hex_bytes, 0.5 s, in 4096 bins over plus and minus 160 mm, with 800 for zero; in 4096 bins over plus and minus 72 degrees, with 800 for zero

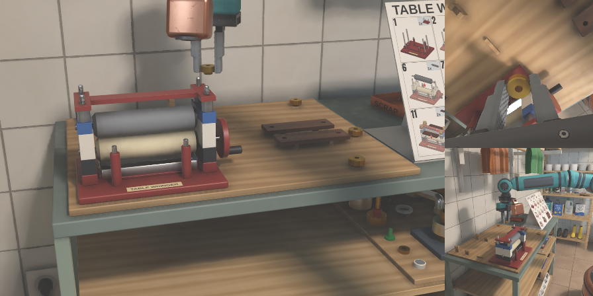R -27 222 1012, 0 100 1, 98 0 -20, 27. Camera 1149, 0 35 94, 100 1 0

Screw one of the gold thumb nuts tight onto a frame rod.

5097E7797800805714CED
